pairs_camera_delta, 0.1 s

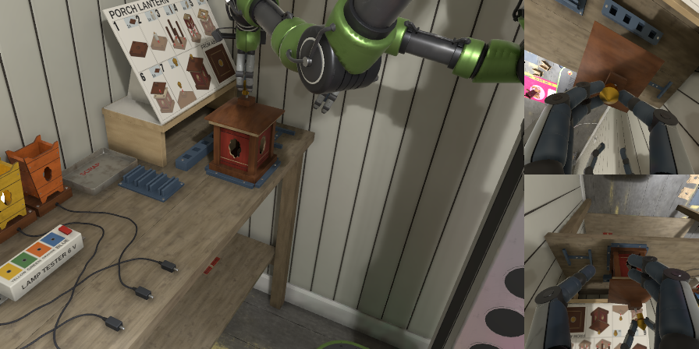R 158 -187 1129, -38 71 59, -30 51 -81, 46, tips 0 -32 146, 12 31 146, -12 31 147. L -39 -227 1103, -6 84 54, 9 -53 84, 17, tips 0 16 144, 12 -18 146, -12 -17 146. Base. Camera 668, 6 -83 -55

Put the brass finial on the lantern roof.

R: position x=+0 y=+0 z=+0 grip=-1 thumb thumb_x=+0 thumb_y=+0 thumb_z=+0 index index_x=+0 index_y=+0 index_z=+0 middle middle_x=+0 middle_y=+0 middle_z=+0 | L: position x=+5 y=-7 z=+9 rotation rx=+0.3 ry=-0.8 rz=-0.5 grip=-15 thumb thumb_x=+0 thumb_y=-15 thumb_z=-6 index index_x=+0 index_y=+18 index_z=-7 middle middle_x=+0 middle_y=+14 middle_z=-5
